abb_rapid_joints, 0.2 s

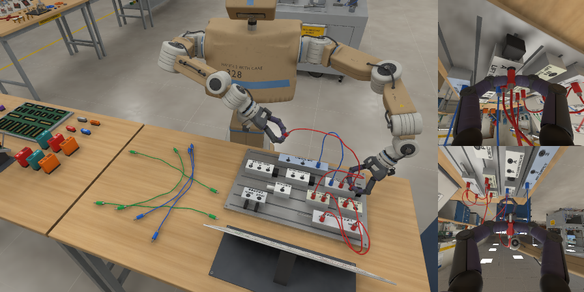R joints 108 0 -110 81 -18 14 14, 424 169 233, 7 79 -61, -100 9 0, 7, tips 0 -12 129, 0 11 129. L joints 95 51 -120 53 -54 47 -60, 472 428 58, 14 -51 -85, 95 30 -2, 8, tips 0 13 129, 0 -11 130. Torso joints 473. Base. Camera 1178 94 871, -72 -16 -68, -18 98 -4
T_ROB_R: MoveAbsJ [108.5,0.0,-110.0,81.4,-17.6,14.4,13.5], vmax, fine, tool0;
T_ROB_R: g_MoveTo 6.8;
T_ROB_R: Set_thumb [0.0,-12.5,129.4];
T_ROB_R: Set_index [0.0,10.9,129.4];
T_ROB_L: MoveAbsJ [95.1,51.3,-119.7,53.1,-53.9,46.6,-59.5], vmax, fine, tool0;
T_ROB_L: g_MoveTo 7.5;
T_ROB_L: Set_thumb [0.0,12.9,129.0];
T_ROB_L: Set_index [0.0,-11.2,130.2];
Set_torso [472.9];
Set_base [0.0,0.0,0.0];

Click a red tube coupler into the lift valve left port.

T_ROB_R: MoveAbsJ [108.4,-0.2,-110.0,81.0,-17.7,14.7,13.5], vmax, fine, tool0;
T_ROB_R: g_MoveTo 0.0;
T_ROB_R: Set_thumb [0.0,1.5,120.4];
T_ROB_R: Set_index [0.0,-11.8,110.7];
T_ROB_L: MoveAbsJ [93.3,50.6,-119.5,51.9,-52.5,46.7,-59.4], vmax, fine, tool0;
T_ROB_L: g_MoveTo 0.0;
T_ROB_L: Set_thumb [0.0,-2.4,119.9];
T_ROB_L: Set_index [0.0,13.3,112.8];
Set_base [0.0,0.1,0.0];
